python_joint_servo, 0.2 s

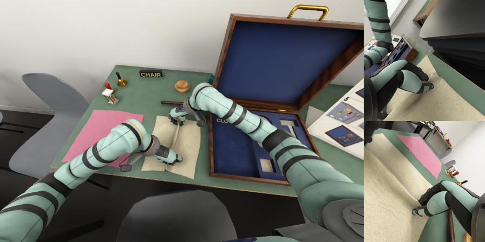R joints 53 36 -39 108 88 -87 13, 479 -40 14, -1 -1 -100, 29 96 -1, 13, tips 15 20 107, 18 42 103, 4 47 104. L joints 42 31 -42 129 98 -102 4, 310 8 14, 0 -2 -100, 29 96 -2, 11, tips 16 -31 105, 18 -43 104, 3 -65 107. Torso joints 152. Base. Head -7 44. Camera 196 -13 488, 52 -9 -85, -12 -99 3
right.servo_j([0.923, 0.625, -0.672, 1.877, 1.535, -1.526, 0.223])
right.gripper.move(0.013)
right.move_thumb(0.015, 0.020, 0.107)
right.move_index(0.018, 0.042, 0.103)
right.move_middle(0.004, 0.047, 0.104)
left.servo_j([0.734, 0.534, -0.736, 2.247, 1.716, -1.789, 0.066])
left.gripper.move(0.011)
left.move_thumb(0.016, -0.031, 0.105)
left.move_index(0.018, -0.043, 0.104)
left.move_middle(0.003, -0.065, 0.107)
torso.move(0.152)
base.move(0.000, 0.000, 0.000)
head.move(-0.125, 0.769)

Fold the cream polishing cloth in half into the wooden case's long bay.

right.servo_j([0.913, 0.615, -0.671, 1.866, 1.522, -1.509, 0.204])
right.gripper.move(0.000)
right.move_thumb(0.017, 0.036, 0.104)
right.move_middle(0.003, 0.042, 0.103)
left.servo_j([0.736, 0.540, -0.742, 2.237, 1.715, -1.797, 0.068])
left.gripper.move(0.000)
left.move_thumb(0.017, -0.035, 0.104)
left.move_index(0.017, -0.042, 0.103)
left.move_middle(0.004, -0.051, 0.105)
torso.move(0.151)
